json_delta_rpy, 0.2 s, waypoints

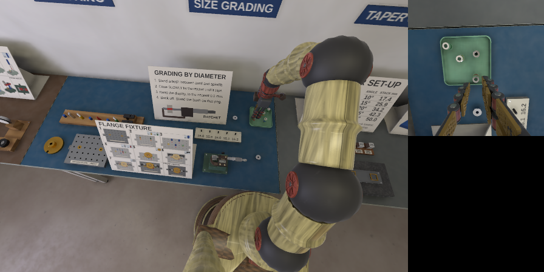R 620 76 83, 0 0 -100, -98 -18 0, 26. Camera 37 209 937, 40 11 -91, 27 -96 0

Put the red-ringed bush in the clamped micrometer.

{"arm": {"position": {"x": -0.2, "y": -1.5, "z": 0.1}}}
